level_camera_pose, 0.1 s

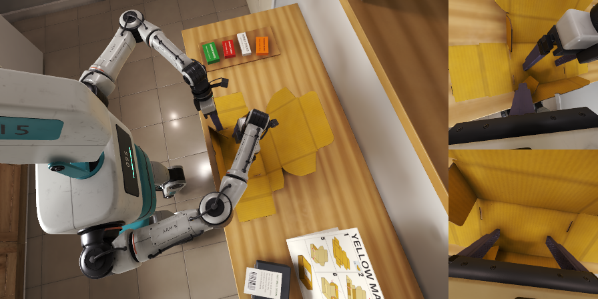R -12 975 323, -23 97 -5, 22 0 -98, 127. L -91 931 411, 23 92 -33, 21 -37 -90, 0. Base. Camera 1852, -7 94 32, 100 8 0
R497744331477597495522500402127 L477733353523592467521463410000 B500500500

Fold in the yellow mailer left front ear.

R497747331476597494522500403128 L476736348517592466521463410000
